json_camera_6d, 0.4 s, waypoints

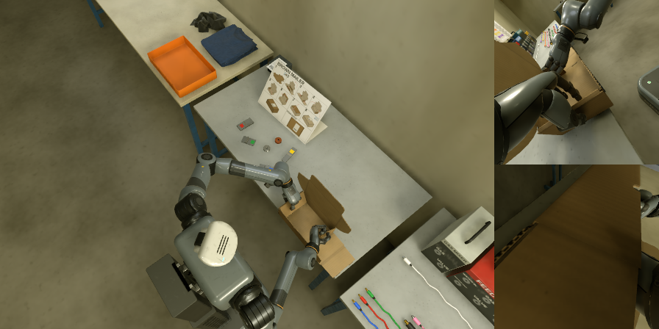R 400 330 1607, 90 -14 41, -34 -81 47, 0, tips 16 35 108, 24 50 110, 6 45 63, -14 43 56. L 218 202 1670, 4 47 88, -61 -69 40, 13, tips 17 -25 123, 26 -70 127, 6 -40 65, -13 -37 60. Base. Camera 2438, -3 -47 -88
{"right": {"position": [0.400, 0.330, 1.607], "rotation": [-0.264, 0.565, 0.782, -0.344, -0.812, 0.471], "gripper": 0.000, "thumb": [0.016, 0.035, 0.108], "index": [0.024, 0.050, 0.110], "middle": [0.006, 0.045, 0.063], "ring": [-0.014, 0.043, 0.056]}, "left": {"position": [0.218, 0.202, 1.670], "rotation": [-0.793, 0.550, -0.263, -0.608, -0.688, 0.395], "gripper": 0.013, "thumb": [0.017, -0.025, 0.123], "index": [0.026, -0.070, 0.127], "middle": [0.006, -0.040, 0.065], "ring": [-0.013, -0.037, 0.060]}, "base": [0.000, 0.000, 0.000]}

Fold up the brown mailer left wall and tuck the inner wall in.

{"right": {"position": [0.401, 0.333, 1.612], "rotation": [-0.239, 0.557, 0.795, -0.340, -0.815, 0.469], "gripper": 0.000, "thumb": [0.020, 0.054, 0.097], "index": [0.023, 0.033, 0.096], "middle": [0.006, 0.045, 0.064], "ring": [-0.013, 0.043, 0.056]}, "left": {"position": [0.219, 0.201, 1.672], "rotation": [-0.793, 0.549, -0.264, -0.608, -0.689, 0.395], "gripper": 0.000, "thumb": [0.022, -0.052, 0.117], "index": [0.025, -0.057, 0.123], "middle": [0.006, -0.041, 0.065], "ring": [-0.013, -0.037, 0.060]}, "base": [0.000, 0.000, 0.001]}
